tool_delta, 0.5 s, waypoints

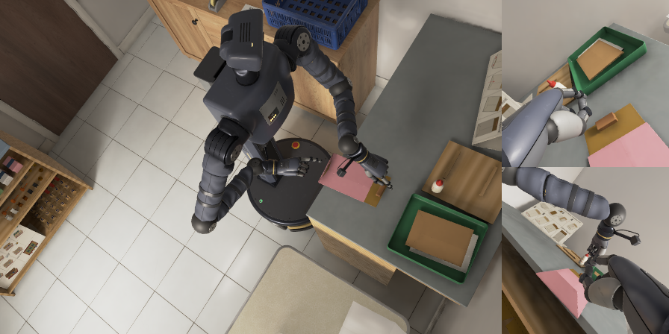R -166 1585 613, 64 77 -3, 77 -64 -4, 0, tips 33 78 94, 29 110 121, 5 40 64, -10 37 58, -22 38 55. L 94 1573 538, 6 100 -5, -85 8 51, 0, tips 33 -78 95, 29 -110 121, 5 -40 64, -10 -38 59, -22 -38 55. Base. Camera 2454, -23 90 37, 97 25 0

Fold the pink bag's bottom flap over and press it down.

R430484525537503494500t500500500i500499500m500500501r500500500l500500501 L459607502509502517500t500500500i500500500m500500500r500500500l500500500 B500500500
